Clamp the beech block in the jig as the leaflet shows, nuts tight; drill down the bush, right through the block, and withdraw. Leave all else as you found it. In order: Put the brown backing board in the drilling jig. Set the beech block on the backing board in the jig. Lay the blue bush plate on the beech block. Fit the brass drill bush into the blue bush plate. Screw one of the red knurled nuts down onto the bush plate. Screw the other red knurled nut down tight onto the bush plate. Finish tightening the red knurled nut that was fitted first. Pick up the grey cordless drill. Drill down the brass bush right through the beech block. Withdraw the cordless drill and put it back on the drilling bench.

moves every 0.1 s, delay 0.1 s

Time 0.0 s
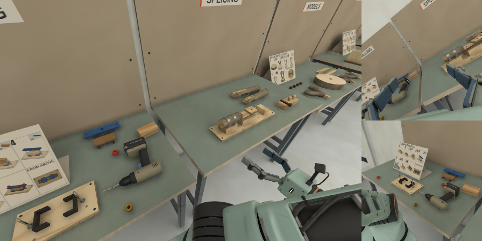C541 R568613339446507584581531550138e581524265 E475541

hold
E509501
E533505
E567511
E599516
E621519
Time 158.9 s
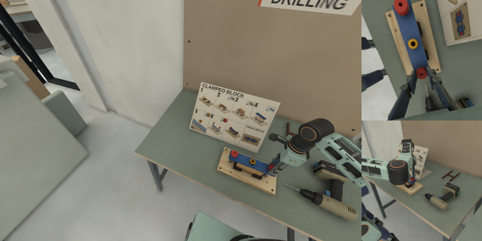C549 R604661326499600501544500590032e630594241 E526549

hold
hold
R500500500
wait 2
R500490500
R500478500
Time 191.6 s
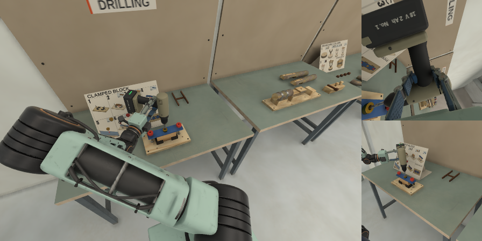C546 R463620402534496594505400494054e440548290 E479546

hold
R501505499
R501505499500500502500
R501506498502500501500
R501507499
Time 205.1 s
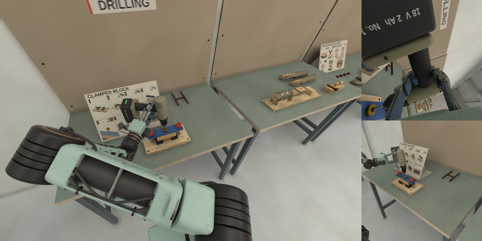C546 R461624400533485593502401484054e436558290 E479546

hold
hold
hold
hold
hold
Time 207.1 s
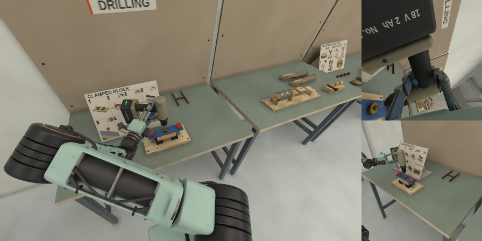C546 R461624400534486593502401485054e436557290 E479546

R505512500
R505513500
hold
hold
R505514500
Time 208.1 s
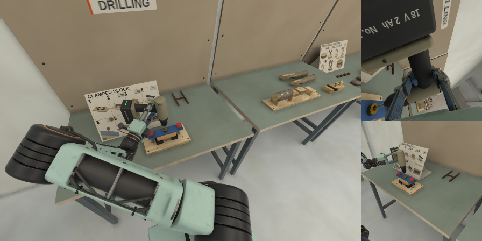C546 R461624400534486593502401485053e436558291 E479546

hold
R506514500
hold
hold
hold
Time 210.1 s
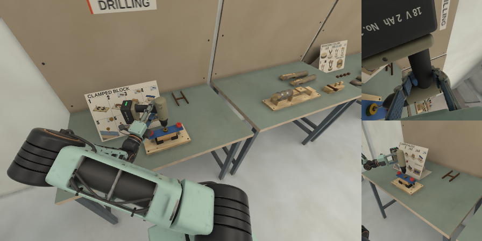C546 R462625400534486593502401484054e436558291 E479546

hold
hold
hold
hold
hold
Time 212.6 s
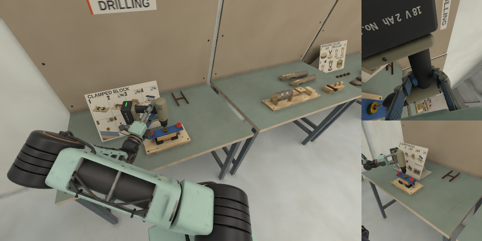C546 R462626399533485593501401484053e435560290 E479546

hold
hold
R506514500
hold
hold
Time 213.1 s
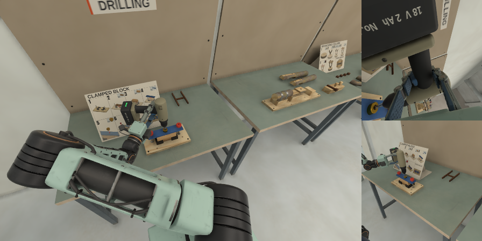C546 R462626399533486593502401484053e435560290 E479546

hold
hold
hold
hold
hold
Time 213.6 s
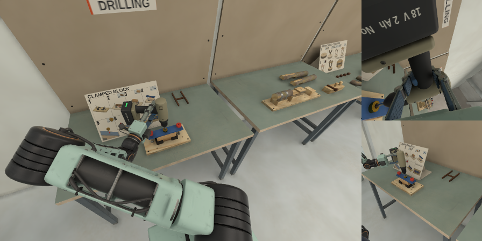C546 R462626400534488593503401486053e435559290 E479546

hold
hold
R504516500
R504514500
hold
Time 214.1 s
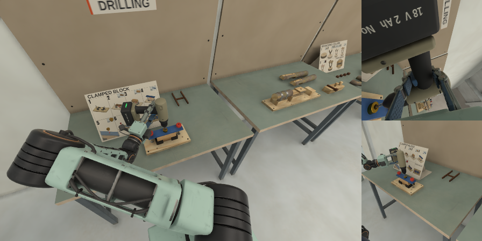C546 R462626399533485593501401483053e435561290 E479546

hold
hold
hold
hold
hold
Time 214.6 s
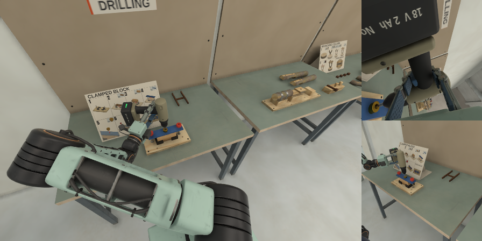C546 R462626399534487593502401485053e435559290 E479546

hold
hold
hold
hold
hold
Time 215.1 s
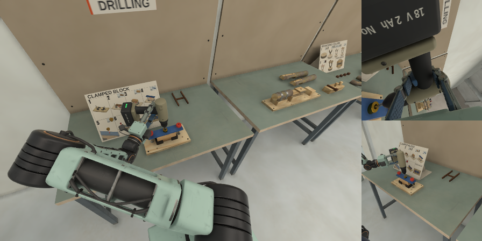C546 R462626399533485593501401483053e435561290 E479546

hold
hold
hold
hold
hold
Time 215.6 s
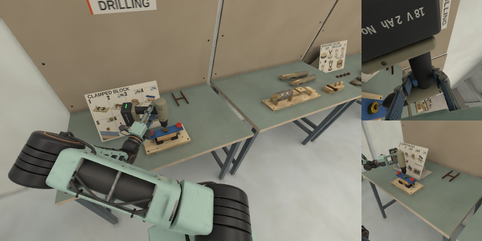C546 R462626399533485593501401483053e435561290 E479546

hold
hold
hold
hold
R505513500
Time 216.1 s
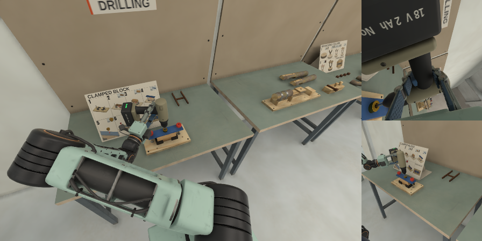C546 R462626399534486593502401485053e435560290 E479546

hold
R504514501
hold
hold
hold
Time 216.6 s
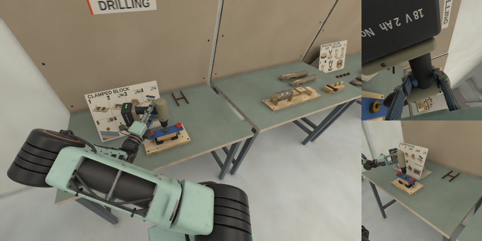C546 R462627399534487593502401485053e435560290 E479546

hold
hold
hold
hold
R505514500
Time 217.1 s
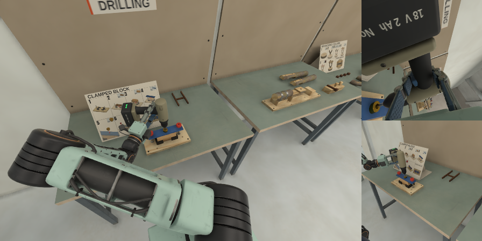C546 R462627399534486593502401485053e435560290 E479546

hold
hold
hold
hold
hold
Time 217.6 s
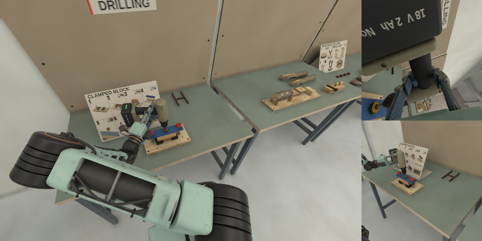C546 R462627399533484593501401483053e435562290 E479546

hold
hold
hold
hold
hold
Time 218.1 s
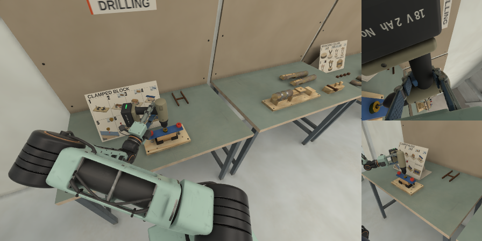C546 R461627399533484593501401483053e435562290 E479546

R506513501
hold
hold
hold
hold
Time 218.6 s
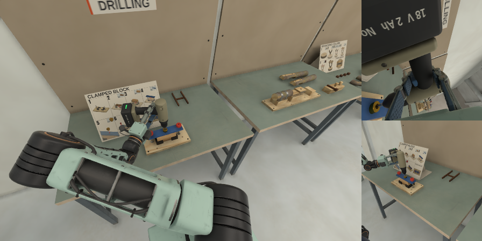C546 R461627399533484593501401483053e434562290 E479546

R506513501
hold
hold
hold
hold
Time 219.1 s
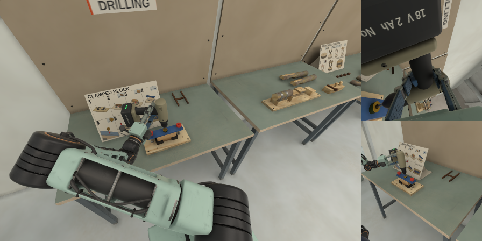C546 R462627399534486593502401484053e435561290 E479546

hold
hold
hold
hold
hold
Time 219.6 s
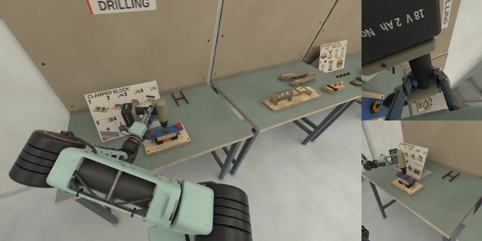C546 R462627399534485593502401484053e435561290 E479546

hold
hold
R505512500
hold
hold
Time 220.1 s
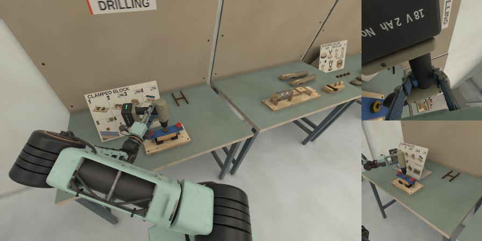C546 R462628399534487593502401485053e435561290 E479546

hold
hold
R505513500
hold
hold
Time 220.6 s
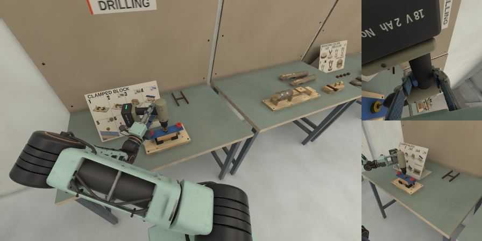C546 R462628399534486593502401485052e435561290 E479546

hold
R506513501
R505514501
hold
hold
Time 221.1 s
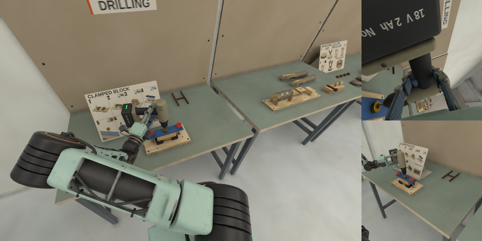C546 R462628399534486593502401485053e435561290 E479546

R506514500
hold
hold
hold
hold
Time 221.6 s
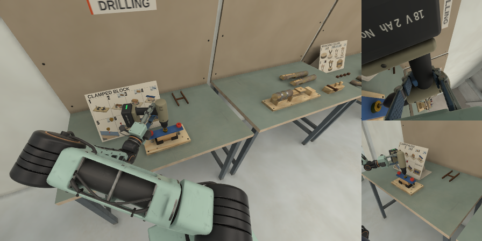C546 R462628399534487593503401485053e435561290 E479546

R506514500
hold
hold
hold
hold
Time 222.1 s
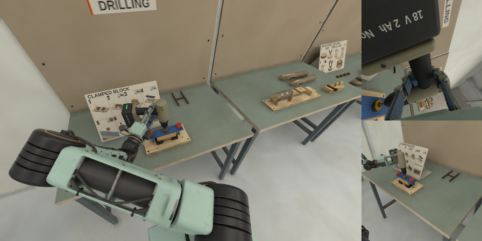C546 R462628399534487593503401485053e435561290 E479546

hold
hold
R506514501
hold
hold
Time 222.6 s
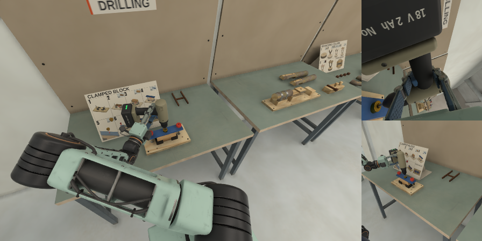C546 R462628399533485593501401484053e435562290 E479546

hold
hold
hold
hold
hold
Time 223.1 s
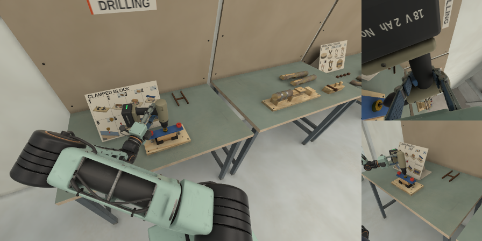C546 R462628399534488593503401486053e435561291 E479546

hold
hold
hold
hold
hold
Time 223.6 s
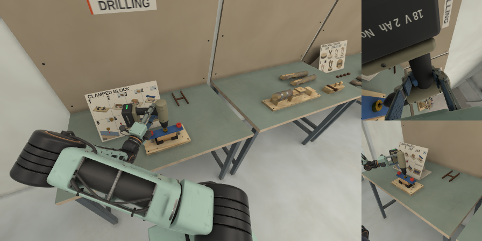C546 R462628399534487593503401485053e435561291 E479546

hold
hold
hold
hold
hold
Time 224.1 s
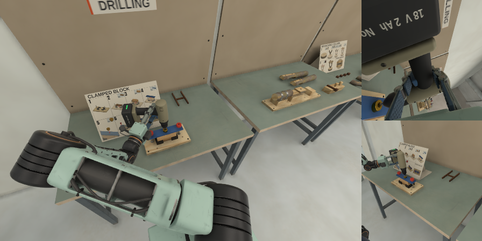C546 R462628399534486593502401484053e434562290 E479546

hold
hold
hold
hold
R507513501
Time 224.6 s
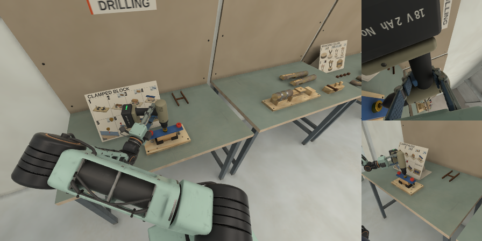C546 R462629399533486593502401484053e435562290 E479546

hold
hold
hold
R506513500
hold
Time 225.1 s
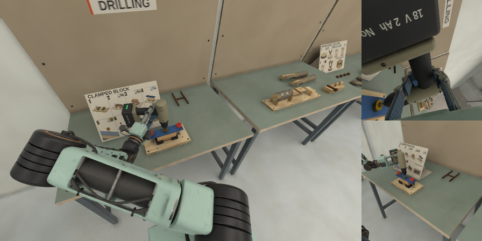C546 R462629399535488593503401486052e435561291 E479546

R506514500
hold
hold
hold
hold
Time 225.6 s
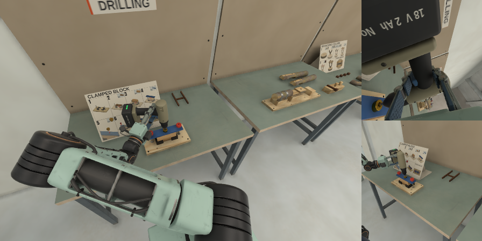C546 R462629399534486593502401484053e434563290 E479546

hold
hold
R505514500
hold
hold
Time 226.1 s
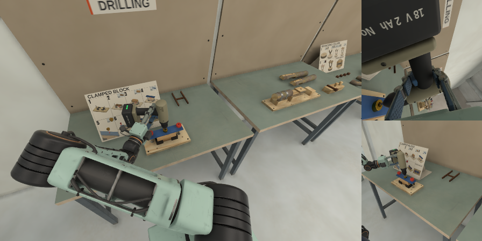C546 R462629399534486593502401485053e435562291 E479546

hold
hold
hold
hold
R506514500
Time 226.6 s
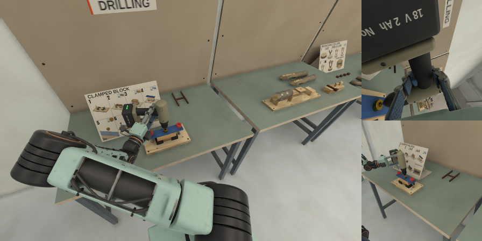C546 R462629399534488593503401486053e435561291 E479546

R506516500
R506514500
hold
hold
hold
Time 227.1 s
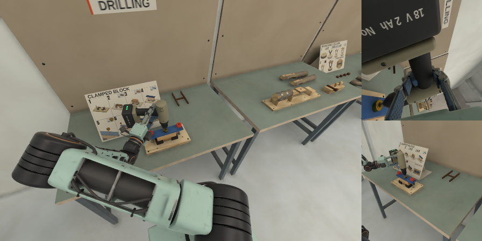C546 R462629399534486593502401484053e434563291 E479546

R506516500
hold
R507513501
R506513501
hold
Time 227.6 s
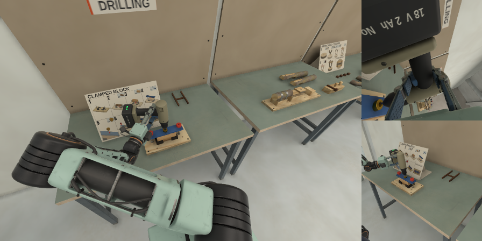C546 R462629399534487593502401485053e435562291 E479546

hold
hold
hold
hold
hold
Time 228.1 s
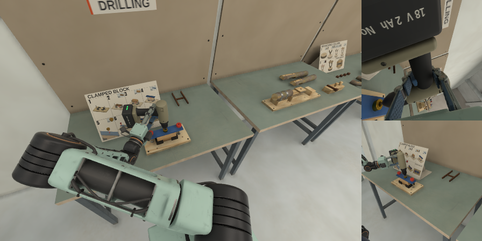C546 R462629399534486593502401485053e434563291 E479546

hold
hold
hold
R505515500
R505512500
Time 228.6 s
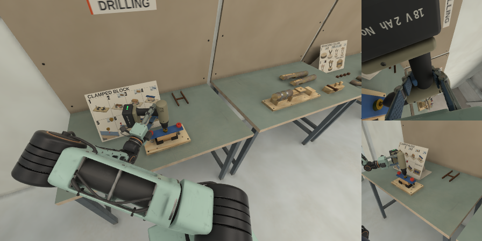C546 R462630399534487593503401486053e435562291 E479546

hold
hold
hold
R504513500
hold
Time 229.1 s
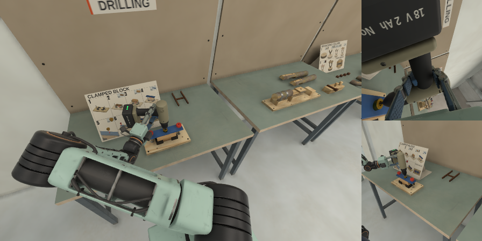C546 R463630399534487593502401485053e435562291 E479546

hold
R505513500
hold
hold
R506514500
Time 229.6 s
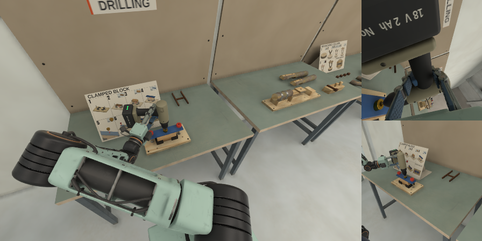C546 R462630399534488593503401486053e435562291 E479546

hold
hold
hold
hold
hold
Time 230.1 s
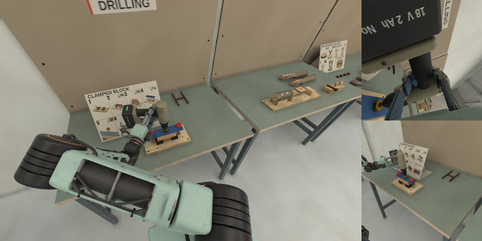C546 R462630399533484593501402483053e434565290 E479546

hold
hold
R505514501
hold
hold
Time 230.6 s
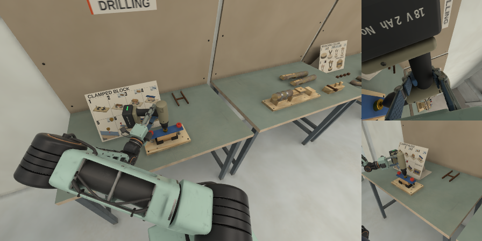C546 R462630399534485593501401484053e434564291 E479546

hold
hold
R506516500
R506513500
hold
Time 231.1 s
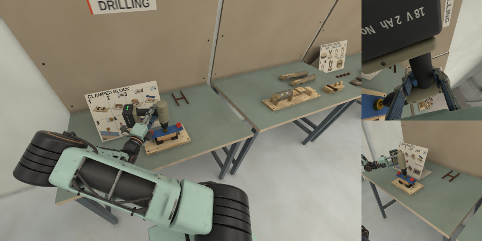C546 R463630399534487593503401485052e434563291 E479546

hold
R506513501
hold
hold
hold
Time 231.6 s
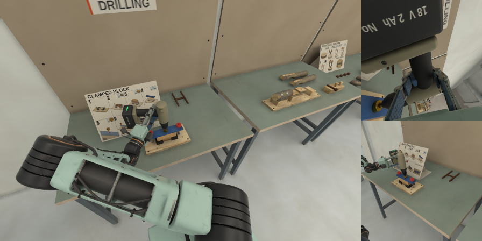C546 R462630399532482593500402481052e434566290 E479546

hold
hold
hold
hold
hold
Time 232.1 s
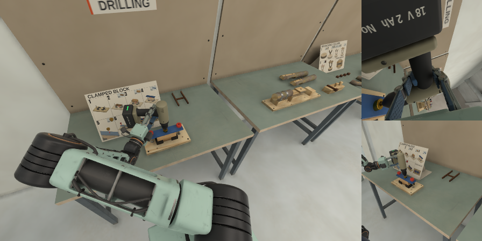C546 R463630399534486593501401485052e434564291 E479546

R505515500
R506512500
R505512500
hold
R505513500
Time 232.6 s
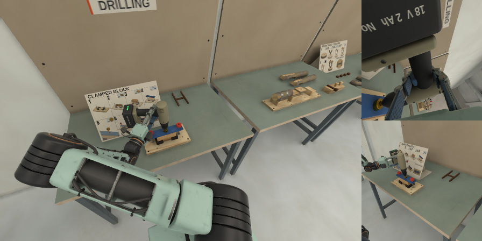C546 R463631399533485593501401484053e434564291 E479546

hold
R505513501
hold
hold
R506514500
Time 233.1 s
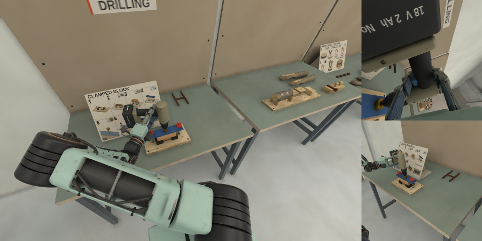C546 R463631400534487593502401486053e435563291 E479546

hold
hold
hold
hold
hold
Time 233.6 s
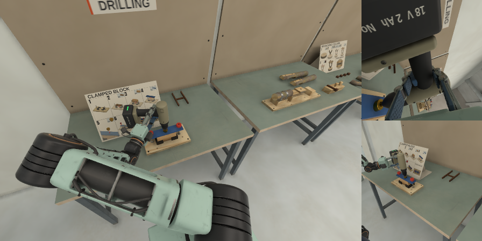C546 R463631399533486593502401484053e434564291 E479546

hold
hold
hold
R506513502
hold
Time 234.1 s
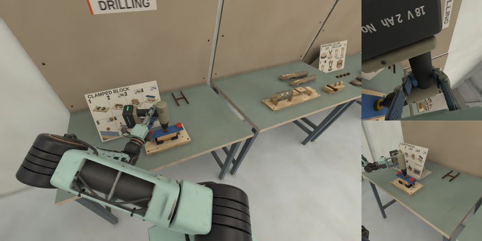C546 R463631399534486593501401484052e434564291 E479546

R505514501
hold
hold
hold
hold
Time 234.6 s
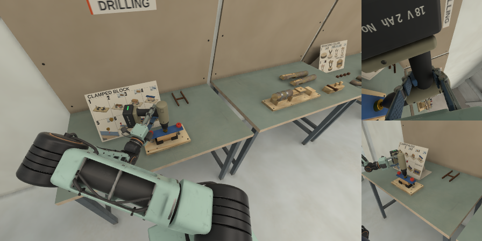C546 R463631400534486593502401484053e434564292 E479546

hold
hold
hold
hold
hold
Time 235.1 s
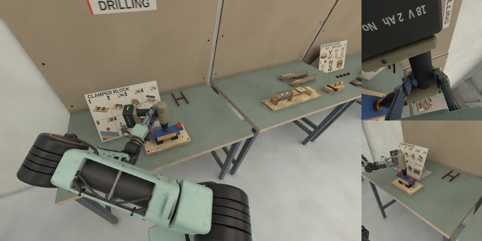C546 R463631400534485593501401484053e434565292 E479546

hold
hold
hold
hold
hold
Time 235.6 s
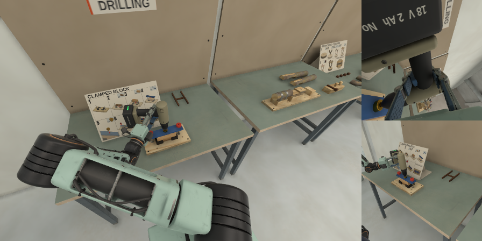C546 R463631400533485593501401484053e434565291 E479546

hold
hold
R506513500
hold
hold
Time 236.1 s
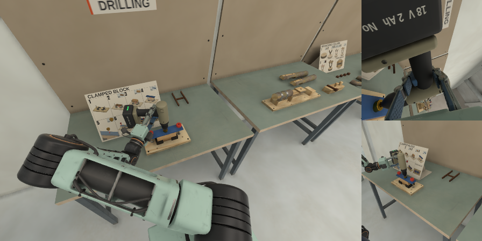C546 R463631400533484593501401483053e434566291 E479546

hold
hold
hold
R506514500
hold
